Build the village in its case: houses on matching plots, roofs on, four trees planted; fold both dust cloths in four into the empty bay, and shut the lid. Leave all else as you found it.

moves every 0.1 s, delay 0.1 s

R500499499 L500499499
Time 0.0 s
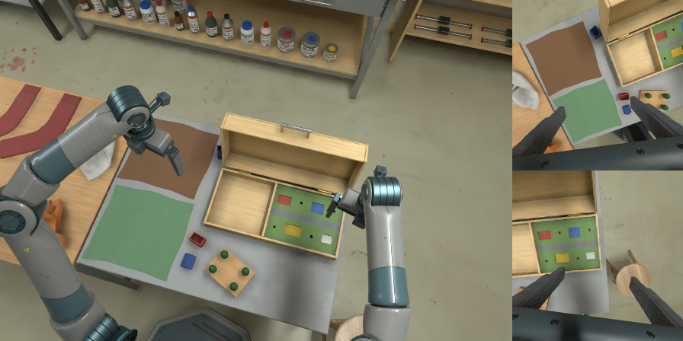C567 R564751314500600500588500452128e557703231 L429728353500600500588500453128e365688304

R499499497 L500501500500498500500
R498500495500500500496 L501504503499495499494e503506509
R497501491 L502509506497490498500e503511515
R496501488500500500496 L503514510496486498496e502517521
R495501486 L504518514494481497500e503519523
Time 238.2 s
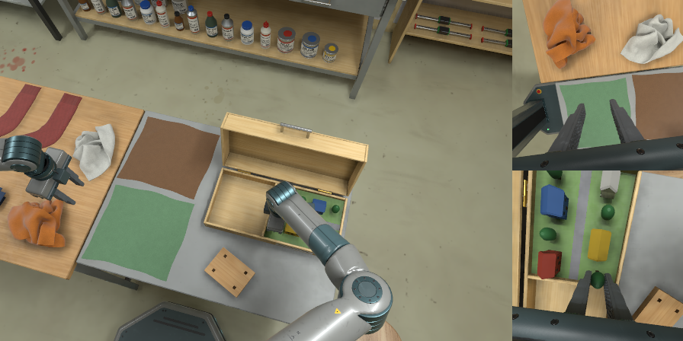C567 R513797327500600500476500403025e551696258 L361755338500600500523500597049e279677319

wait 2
R499500499
R498500500
R497501500
R497502500
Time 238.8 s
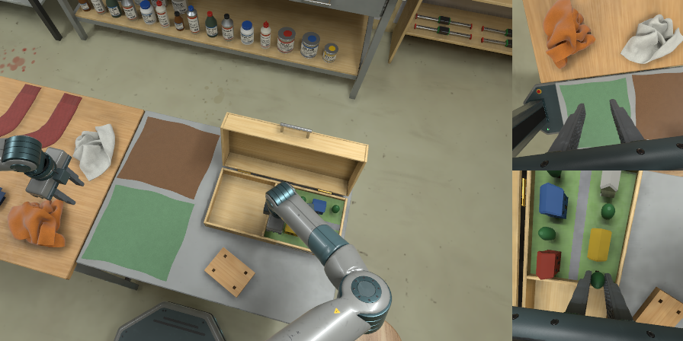C567 R513797328500600500476500403025e551697258 L361755338500600500523500597049e279677319

R497502500
R497502500
R497501500
R497501500
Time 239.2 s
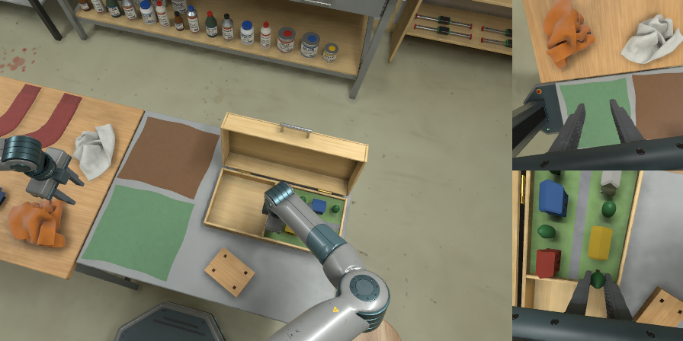C567 R512798328500600500476500403025e551697259 L361755338500600500523500597049e279677319

hold
hold
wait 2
R500500499
R500502499
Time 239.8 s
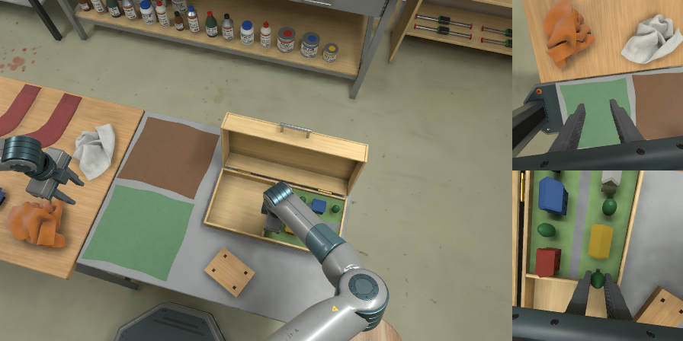C567 R512799328500600500476500403025e550697259 L361755338500600500523500597049e279677319

R500503499
R500505499
R500506499
R500506499
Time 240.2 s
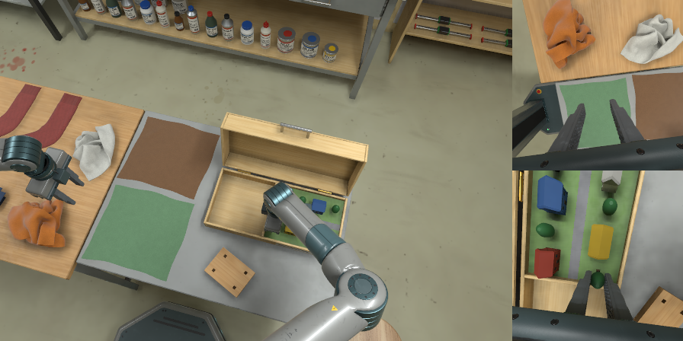C567 R512800328500600500476500403025e550698259 L361755338500600500523500597049e279677319

R499506499
R499506499
R499506499
R500506499
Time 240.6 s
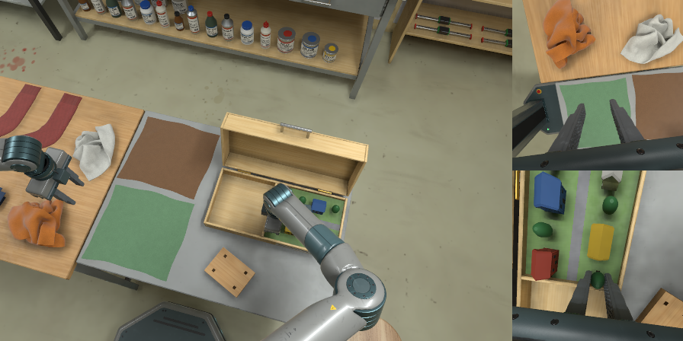C567 R512802328500600500476500403025e549699260 L361755338500600500523500597049e279677319

R500506499
R500507499
R499507499
R499506499
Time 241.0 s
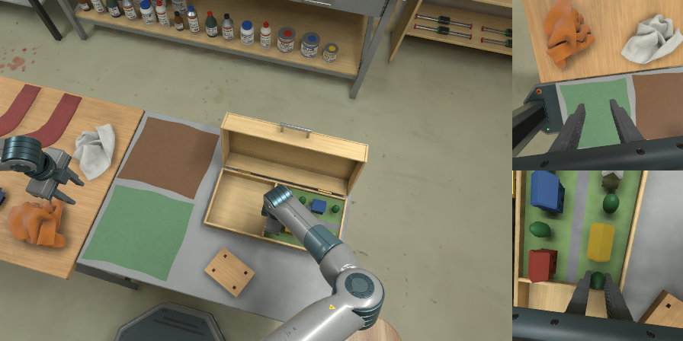C567 R512805328500600500476500403025e549701260 L361755338500600500523500597049e279677319

R499504499
R500499499
hold
hold
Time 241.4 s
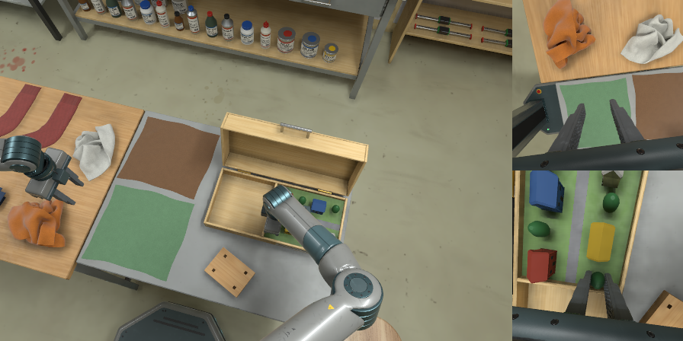C567 R512805328500600500476500403025e549701260 L361755338500600500523500597049e279677319

hold
hold
hold
R499499499500500500516
hold
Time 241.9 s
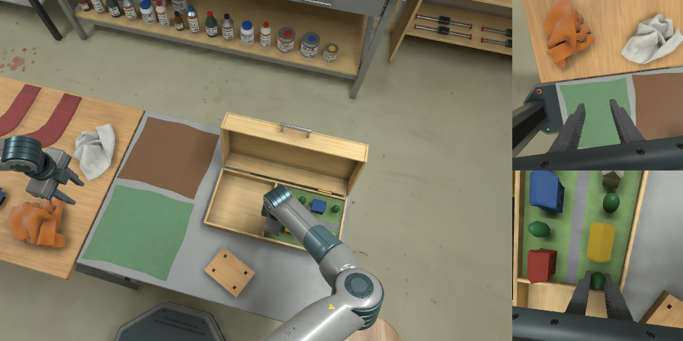C567 R512805328500600500476500403025e549701260 L361755338500600500523500597049e279677319

hold
R500499499
hold
hold
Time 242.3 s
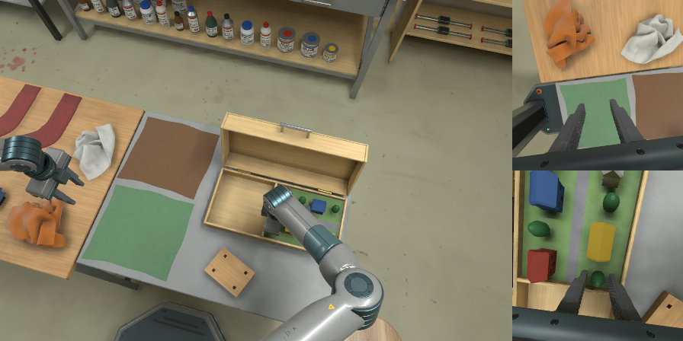C567 R512805328500600500476500403041e549701260 L361755338500600500523500597049e279677319

hold
hold
hold
R500489499 L499503496
